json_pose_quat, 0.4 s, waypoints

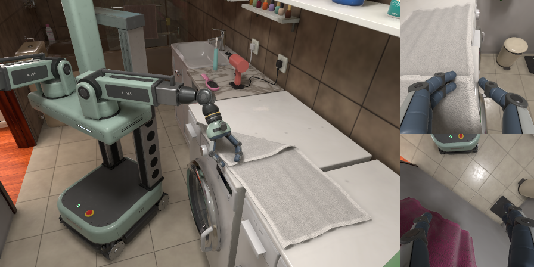R 664 85 927, 0 0 -100, 0 100 0, 126, tips 0 -75 146, 12 74 147, -12 74 147. L 19 795 872, 33 62 -71, 80 -59 -15, 40, tips 0 29 146, 12 -28 146, -12 -28 147. Camera 695 1103 1497, -69 -44 -57, -54 84 1
{"right": {"position": [0.664, 0.085, 0.927], "rotation": [0.000, 0.000, 1.000, -0.001], "gripper": 0.126, "thumb": [0.000, -0.075, 0.146], "index": [0.012, 0.074, 0.147], "middle": [-0.012, 0.074, 0.147]}, "left": {"position": [0.019, 0.795, 0.872], "rotation": [0.231, -0.838, -0.392, -0.303], "gripper": 0.040, "thumb": [0.000, 0.029, 0.146], "index": [0.012, -0.028, 0.146], "middle": [-0.012, -0.028, 0.147]}}

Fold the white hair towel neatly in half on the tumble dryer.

{"left": {"position": [0.019, 0.795, 0.871], "rotation": [0.230, -0.838, -0.392, -0.303], "gripper": 0.030, "thumb": [0.000, 0.024, 0.146], "index": [0.012, -0.024, 0.146], "middle": [-0.012, -0.023, 0.146]}}
